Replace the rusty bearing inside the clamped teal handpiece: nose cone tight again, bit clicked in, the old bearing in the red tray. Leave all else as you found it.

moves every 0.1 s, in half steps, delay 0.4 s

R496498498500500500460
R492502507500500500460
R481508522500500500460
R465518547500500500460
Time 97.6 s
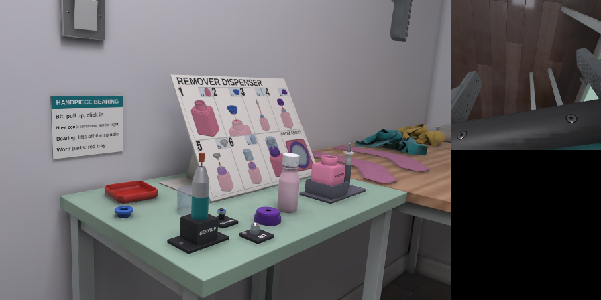C511 R546492316500600500410500544110

R446530575500500500462
R430540596500502500500
R420546609500506500500
R417548614501512498500
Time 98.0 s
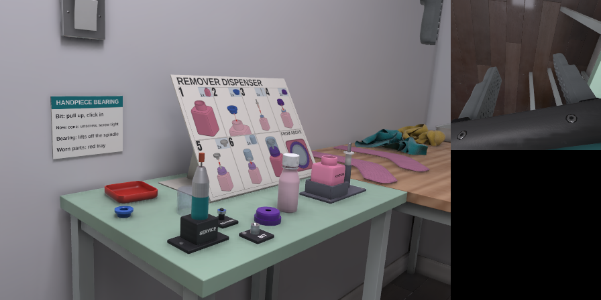C511 R543494320500600500410500544030

R416548616503518499500
R415548618503522499500
R415550618502522501500
R418550617502520501500
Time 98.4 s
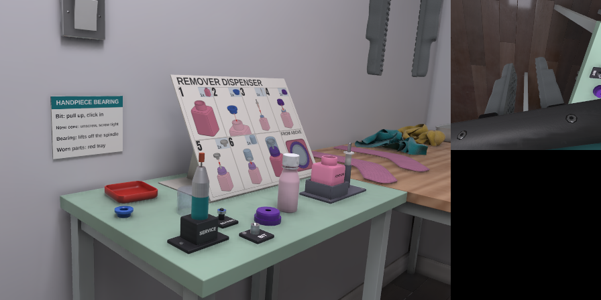C511 R533501335500600499412500547024

R418550617502514501500
R423546608
R429542598
R445532577
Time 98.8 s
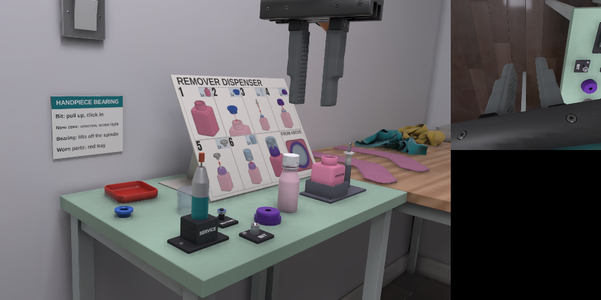C511 R520509354500600499418501557024

R459522555
R476512532
hold
hold
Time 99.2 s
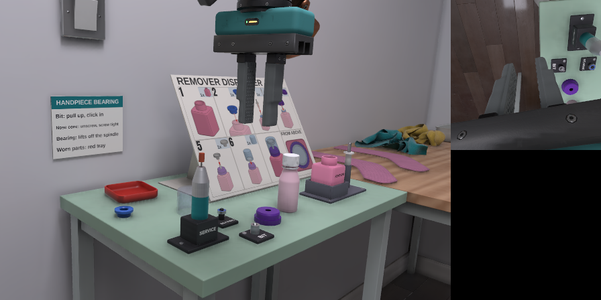C511 R507517372500600500420500560024

hold
hold
hold
hold
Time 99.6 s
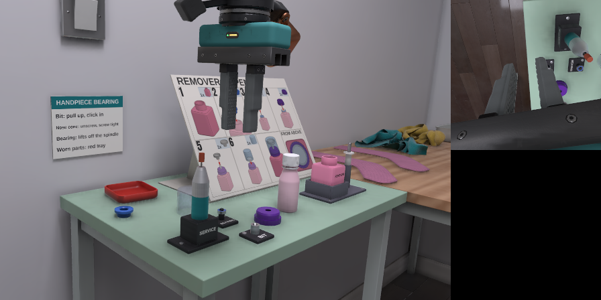C511 R505518375500600500420500560024

R499496497
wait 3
R498498499500502500500
R491500509500510500500
R484502521500524500500
R472508544500552500500
R462512561500578500500
R453518574500600500500
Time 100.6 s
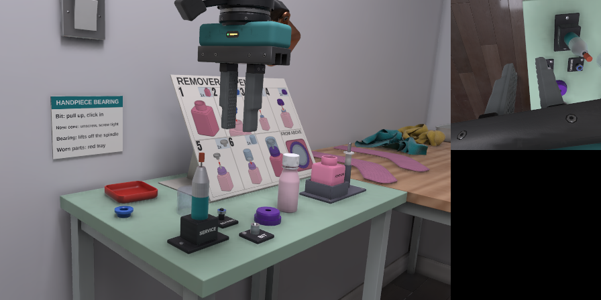C511 R505518375500600500420500561024

R452522576500608500500
R454522568500598500500
R461522559500582500500
R473522542500558500500
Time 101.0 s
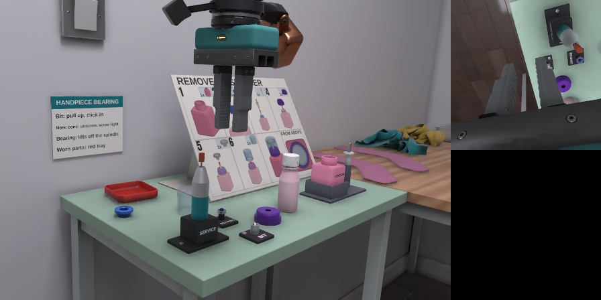C511 R501519382500600500441500581024

R481518526500538500500
R492512511
hold
hold
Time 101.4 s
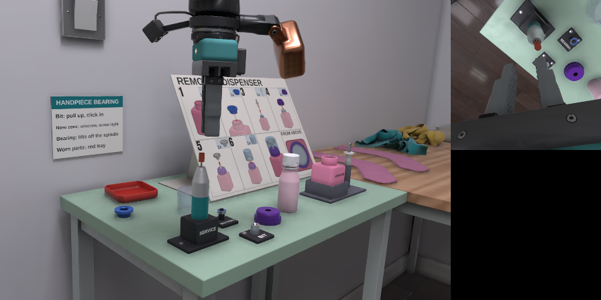C511 R494523393500600500490500600024

hold
hold
R499504497500510500500
R498510495500522500500
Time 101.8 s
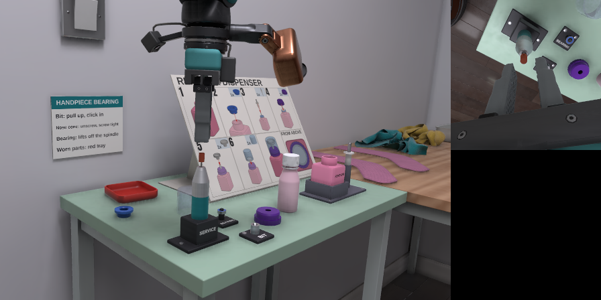C511 R492525396500600500502500600024

R498516495500532500500
R499518493500534500500
R498524495500526500500
R499530497500516500500
R499530497
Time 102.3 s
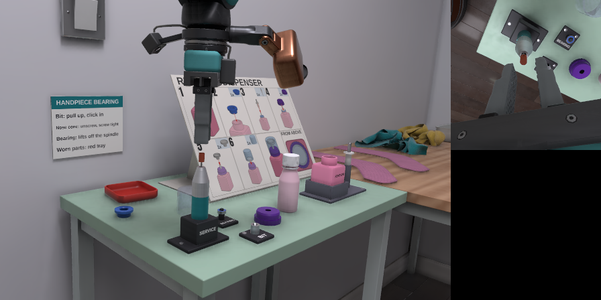C511 R492527395500600500511500599024

R499522497
R499512497
hold
hold
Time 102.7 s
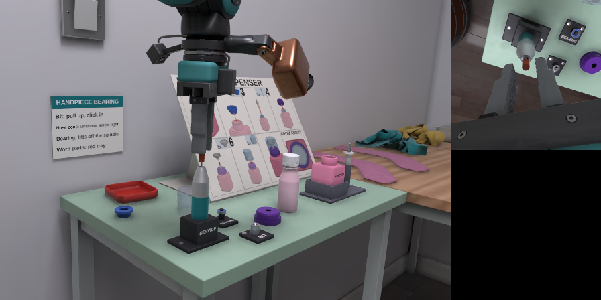C511 R492532395500600500523500597024

R498500499500500500477
hold
R499498497
hold
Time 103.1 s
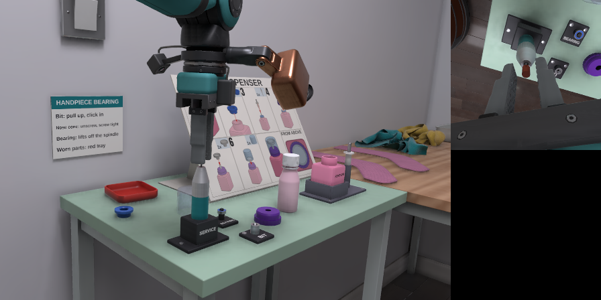C511 R492533395500600500523500597024

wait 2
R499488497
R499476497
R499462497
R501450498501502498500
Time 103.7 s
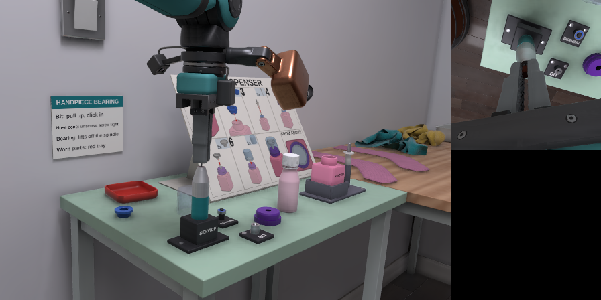C511 R492533395500600500523500597007

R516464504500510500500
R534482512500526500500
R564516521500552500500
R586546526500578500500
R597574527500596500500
